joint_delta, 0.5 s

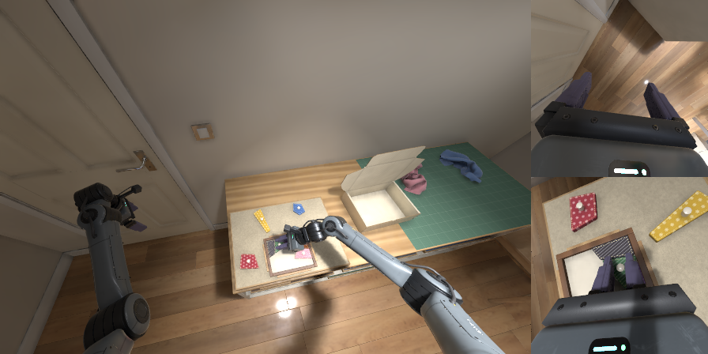R joints 25 35 -48 77 -53 -5 -164, 455 -122 53, 11 65 -75, 98 -17 0, 23. L joints 38 10 18 64 1 -99 96, 622 441 219, 9 -3 -100, -88 -47 -7, 94. Torso joints 633. Camera 232 -14 898, 59 -11 -80, -19 -98 0

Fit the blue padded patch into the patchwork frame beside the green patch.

R502519511541484492531500
